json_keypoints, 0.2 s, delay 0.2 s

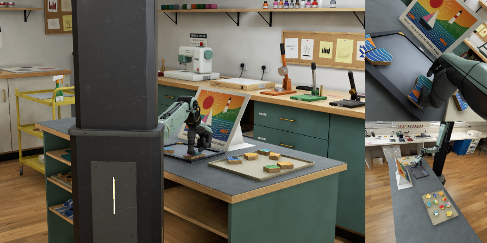R 591 -185 23, 1 3 -100, 88 -48 0, 21, tips 22 28 129, 23 83 131, 8 53 80, -14 49 72. Base. Camera -1591 -321 599, 98 9 -20, 9 -100 0
{"arm": {"points": [589.0, -188.7, 142.9, 572.7, -175.3, 23.0, 608.5, -194.9, 22.9], "thumb": [22.1, 28.3, 129.3], "index": [22.5, 83.3, 130.6], "middle": [8.2, 53.1, 80.4], "ring": [-14.0, 49.2, 71.8]}, "base": [0.0, 0.0, 0.000]}

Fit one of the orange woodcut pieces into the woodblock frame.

{"arm": {"points": [588.9, -188.8, 159.6, 572.6, -175.4, 39.7, 608.4, -195.1, 39.6], "thumb": [22.2, 27.8, 129.3], "index": [22.2, 83.6, 130.6], "middle": [8.2, 52.1, 88.4], "ring": [-13.0, 48.2, 78.8]}}
